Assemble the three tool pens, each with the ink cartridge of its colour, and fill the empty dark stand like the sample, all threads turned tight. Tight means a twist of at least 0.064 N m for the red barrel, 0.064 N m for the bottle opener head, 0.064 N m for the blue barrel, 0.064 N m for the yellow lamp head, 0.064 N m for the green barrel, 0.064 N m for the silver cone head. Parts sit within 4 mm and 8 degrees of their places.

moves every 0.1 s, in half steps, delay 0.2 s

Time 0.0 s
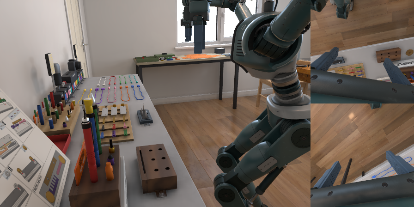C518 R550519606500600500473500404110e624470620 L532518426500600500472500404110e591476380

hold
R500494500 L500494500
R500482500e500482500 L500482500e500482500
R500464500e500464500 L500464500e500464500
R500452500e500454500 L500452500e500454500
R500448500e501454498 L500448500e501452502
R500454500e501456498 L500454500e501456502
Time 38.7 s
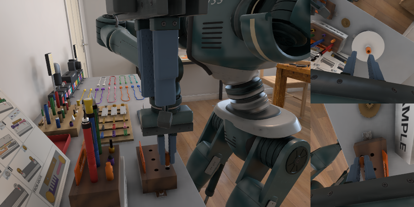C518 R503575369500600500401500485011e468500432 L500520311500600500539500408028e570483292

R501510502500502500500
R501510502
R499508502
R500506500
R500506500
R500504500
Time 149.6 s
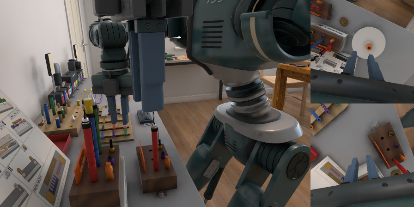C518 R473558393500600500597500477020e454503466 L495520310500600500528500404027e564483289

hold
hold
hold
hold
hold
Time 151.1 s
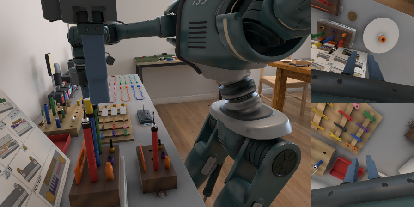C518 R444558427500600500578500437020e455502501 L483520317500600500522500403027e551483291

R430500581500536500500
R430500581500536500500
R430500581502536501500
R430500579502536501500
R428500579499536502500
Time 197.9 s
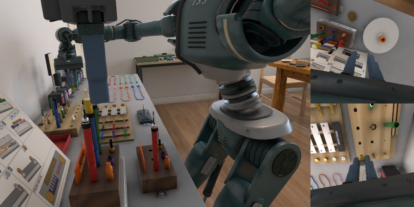C518 R408555496500600500408500462015e474501533 L483520317500600500522500403027e551483291

R500486396498396499500e459488448
R500490396498396499500
R500490396500396500500
R500492396500396500500
R501494400498400499500
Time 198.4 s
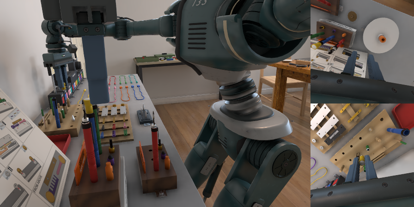C518 R408549469500600500480500402015e463499520 L483520317500600500522500403027e551483291

R501496419498420499500
R501496442500442500500
R500498471500468500500
hold
R500500500
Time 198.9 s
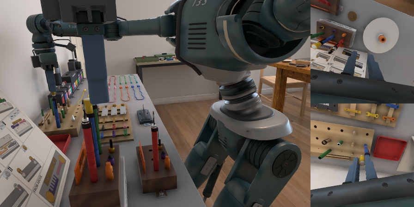C518 R409547445500600500556500417015e456498504 L483520317500600500522500403027e551483291

hold
hold
R503500497
R506502495
hold
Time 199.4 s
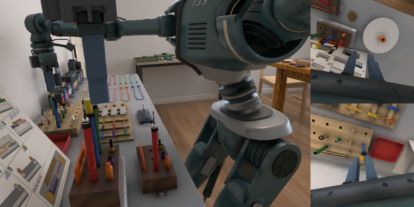C518 R409547444500600500560500420015e456498503 L483520317500600500522500403027e551483291

R502504499
hold
hold
R499502502
R499504502
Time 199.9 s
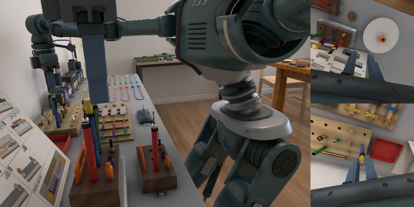C518 R410548443500600500560500420015e456499503 L483520317500600500522500403027e551483291

R500504500
R500504500
hold
R500504500
hold
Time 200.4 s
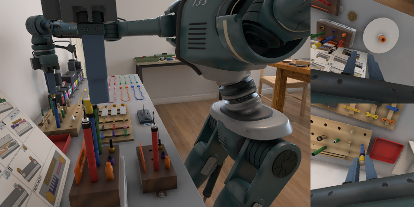C518 R410549443500600500560500420015e456499503 L483520317500600500522500403027e551483291

R500502500
hold
hold
R500506500500520500500
R498508499500544500500
R498510499502574501500
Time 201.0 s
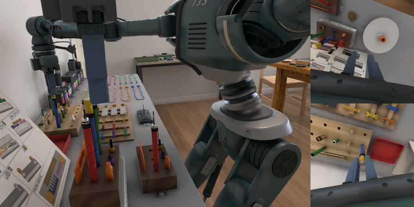C518 R410549443500600500559500419014e456499503 L483520317500600500522500403027e551483291

R498510499502600501500
R500510500502612501500
R500510500500616500500
R500510500499616502500
R500510500502616501500
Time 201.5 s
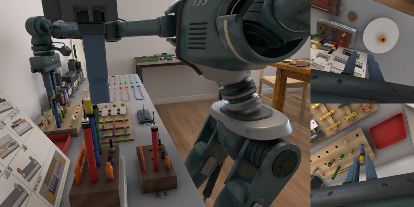C518 R409549443500600500482500402014e455500502 L483520317500600500522500403027e551483291

R500510500502616501500
R500510500500616500500
R502510501499614502500
R502510501500616500500
R500510500500616500500
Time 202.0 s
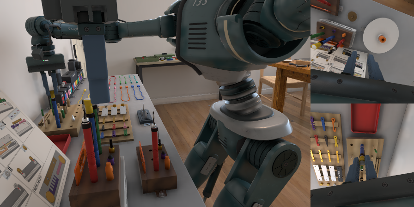C518 R409549443500600500405500468014e455501502 L483520317500600500522500403027e551483291

R500510500502616501500
R500510500502616501500e499500498
R500510500500616500500
R500510500500616500500
R500510500502614501500
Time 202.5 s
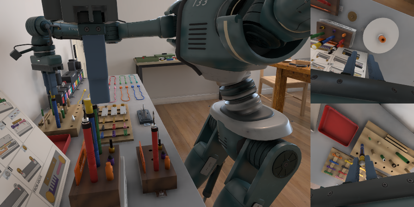C518 R410549443500600500434500575015e455501502 L483520317500600500522500403027e551484291

R500510500502614501500
R500510500500616500500
R500510500499616502500
R500510500502616501500
R500510500502616501500
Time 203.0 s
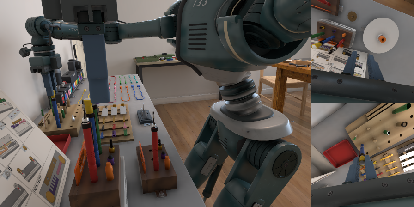C518 R409549443500600500533500594015e455502502 L483520317500600500522500403027e551484291

R500510500500616500500
R500510500500616500500
R500510500500616500500
R500510500502614501500
R500510500502608501500
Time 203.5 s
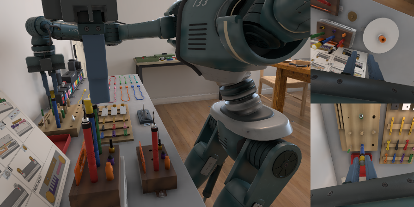C518 R409549443500600500596500527015e455503502 L483520317500600500522500403027e551484291

R500510500500570500500
hold
R500510500500504500500
hold
R500510500500500500510
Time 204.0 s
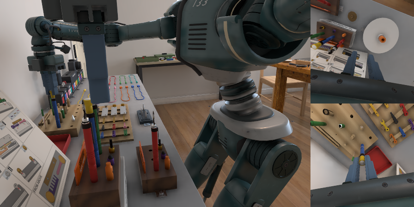C518 R409549443500600500594500466015e455504502 L483520317500600500522500403027e551484291

R500506500
R500496500500492500500
R502492499500450500500
R501496498500406500500
R500500500500384500500
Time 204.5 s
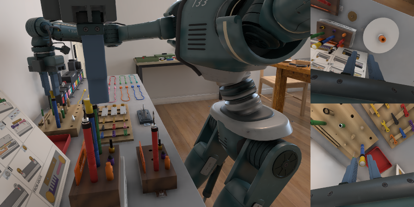C518 R410550443500600500596500472025e456504502 L483520317500600500522500403027e551484291

R500500500501380498500
R500500500501380498500
R498500499499380498500
R500500500498380499500
R500500500500380500500
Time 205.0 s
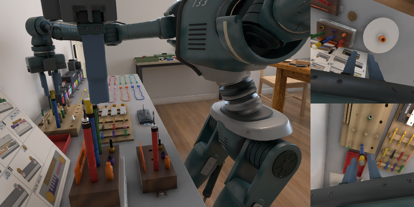C518 R410550443500600500571500571025e455503502 L483520317500600500522500403027e551484291

R500500500500380500500e501490502
R500500500501380498500
R500502500501380498500
R500502500499380498500
R500498500499380498500
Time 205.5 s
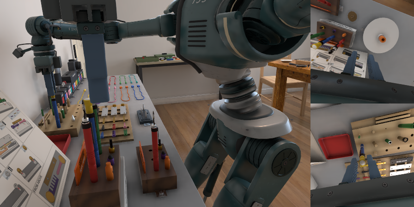C518 R410549443500600500468499595025e456501502 L483520317500600500522500403027e551482291

R500500500498380499500
R500500500500380500500
R500500500500380500500
R500500500501380498500
R500500500499380498500
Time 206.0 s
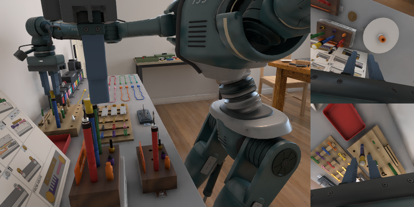C518 R410549443500600500401500513025e456501502 L483520317500600500522500403027e551482291

R500500500499380498500
R499500502500380500500
R500500500500380500500
R500500500501380498500
R500500500501380498500
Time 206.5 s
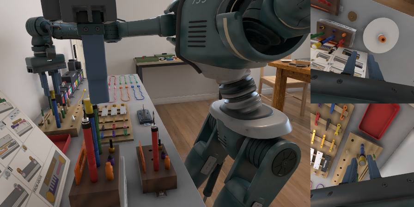C518 R410550443500600500454500411025e456500502 L483520317500600500522500403027e551482291

R500500500499380498500
R500500500499380498500
R499500502500388500476
R500500500500430500500
R500500500500474500500
